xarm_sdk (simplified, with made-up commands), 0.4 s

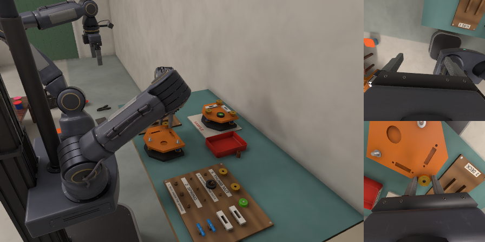R 416 28 71, 0 0 -100, -62 78 0, 37. L 203 382 276, 0 0 -100, 10 -100 0, 110. Base. Camera 107 -821 663, 35 77 -54, 91 -40 2
right.set_servo_cartesian([415.6, 27.5, 70.8, 179.9, -0.3, -141.6])
right.set_gripper_position(288)
left.set_servo_cartesian([203.1, 382.2, 275.8, -179.8, -0.1, 5.6])
left.set_gripper_position(850)
base.move(0.0, 0.0, 0.0)

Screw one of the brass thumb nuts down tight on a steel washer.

right.set_servo_cartesian([415.6, 27.1, 70.1, 179.7, 0.1, -141.7])
right.set_gripper_position(196)
left.set_servo_cartesian([202.9, 382.3, 275.8, -179.8, -0.1, 5.6])
